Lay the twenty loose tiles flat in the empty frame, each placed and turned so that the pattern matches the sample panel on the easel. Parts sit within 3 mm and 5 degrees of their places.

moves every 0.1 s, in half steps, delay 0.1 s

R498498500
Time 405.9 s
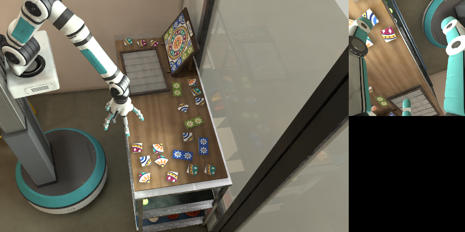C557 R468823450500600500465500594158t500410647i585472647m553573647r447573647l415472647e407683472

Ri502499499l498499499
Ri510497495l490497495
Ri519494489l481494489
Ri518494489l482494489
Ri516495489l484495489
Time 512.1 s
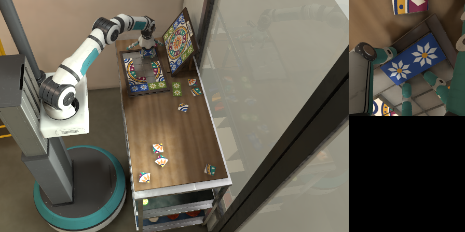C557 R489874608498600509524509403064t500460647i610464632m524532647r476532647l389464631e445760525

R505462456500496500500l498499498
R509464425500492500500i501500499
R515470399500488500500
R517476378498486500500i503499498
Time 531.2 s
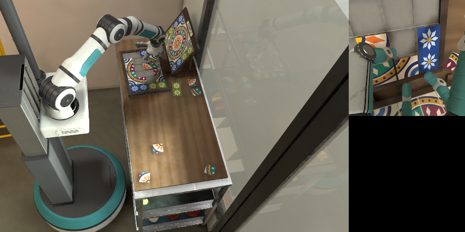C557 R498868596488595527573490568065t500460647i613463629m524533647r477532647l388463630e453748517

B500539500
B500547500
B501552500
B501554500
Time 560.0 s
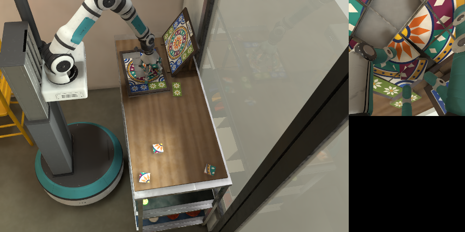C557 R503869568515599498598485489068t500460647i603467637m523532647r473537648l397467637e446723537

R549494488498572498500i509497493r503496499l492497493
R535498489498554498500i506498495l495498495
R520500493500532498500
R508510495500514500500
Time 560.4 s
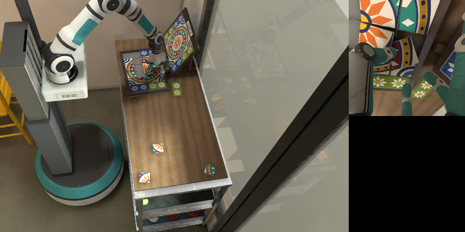C557 R511869566513599492586484451065t500460647i611464630m523532647r476533647l389464630e450726537

R502520498500504500500i502499498l499500499
R498520498i503499497
R496510498l499500500
R490506495t500499500i501500499
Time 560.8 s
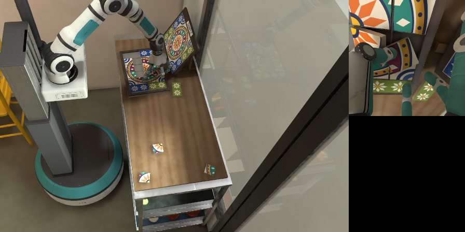C557 R511872566513599491585485449064t500461646i612463630m523532647r476533647l387463629e451728538

R481506491i501500499
R475508490t500497501
R469512488
R465510487t500491503
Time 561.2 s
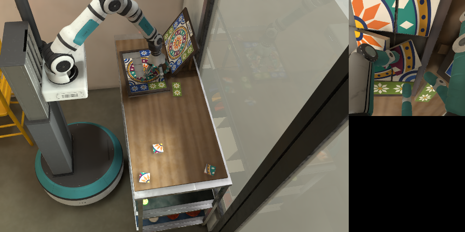C557 R509873566514599492584484448058t500470644i611464631m523532647r476533647l387463629e450727538

R461508483t500486504
Rt500481505
R473512482t500476507
R475508482t500472508
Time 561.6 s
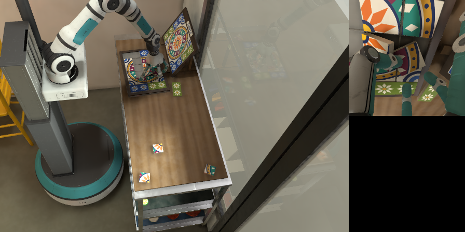C557 R507872566514599493584484448055t500475641i611464631m523532647r476533647l387463629e449726538

R469502484496496504500t500469508
R431504491503496516500t500467507
R396510498510496527500t500464507
R400516499508496525500t500456510
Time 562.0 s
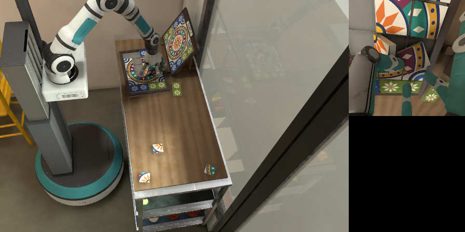C557 R498868566505600499585495447049t500483634i611464631m523532647r476533647l387463629e446721536

R432524501503496516500t500448514
R478506506t500500501
Rt500520499
Rt500522498
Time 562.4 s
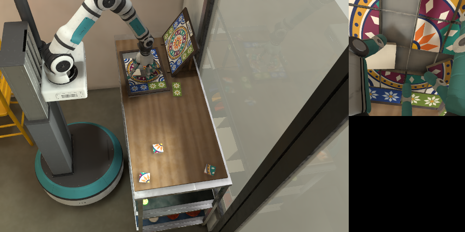C557 R489871567498600500586502449073t500447649i611464631m523533647r476533647l387463629e445722537

Rt500512498
Rt500505499
R498494498
R498488500
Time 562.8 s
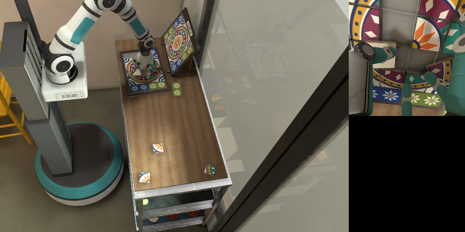C557 R489871567498600500586502449065t500459647i611464631m523533647r476533647l387463629e445722536

R493482513
R486480531
R480478552502500498500
R476480562
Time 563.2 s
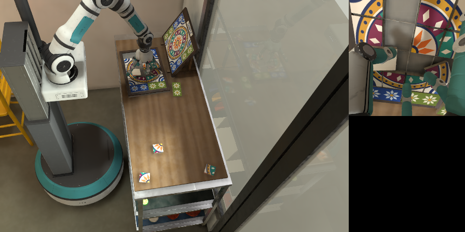C557 R486867573499600500586501449065t500460647i611464631m523533647r476533647l387463629e442720538

R480486552500500498500
R484494533500500498500
R493498515
hold
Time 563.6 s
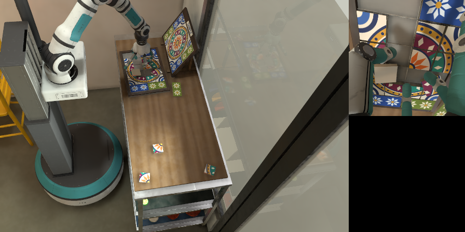C557 R483866582500600500586500449065t500460647i611464631m523533647r476533647l387463629e439720542

hold
R498498498
hold
R496490504
R493482513
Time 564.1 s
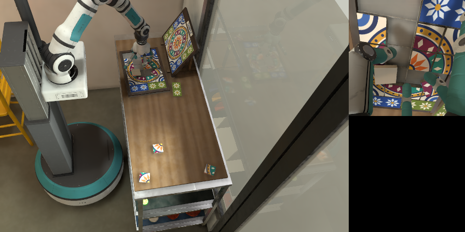C557 R483866582500600500586500449065t500460647i611464631m523533647r476533647l387463629e439720542

R488466527
R483456539
R479450548
R481452547
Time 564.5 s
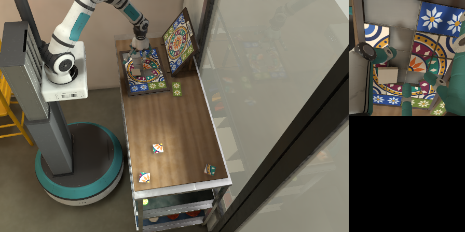C557 R481858589500600500586500449065t500460647i611464631m523533647r476533647l387463629e433717542

R487464535
R489478521
hold
R498496500
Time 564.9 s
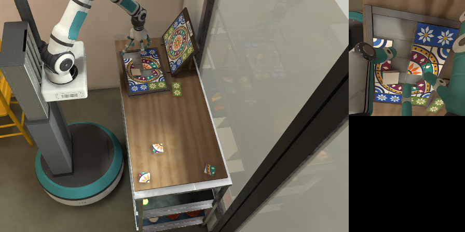C557 R478852596500600500586500449065t500460647i611464631m523533647r476533647l387463629e431715543

hold
hold
R507502489500502500500
R520508476498504498500
